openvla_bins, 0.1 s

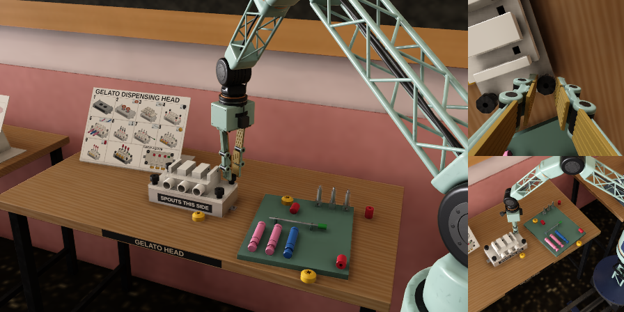R -6 50 1526, -2 92 40, 75 -25 61, 28. Base. Camera 765, 2 -92 -40

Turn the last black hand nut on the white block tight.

128 128 129 130 125 127 56 128 128 128
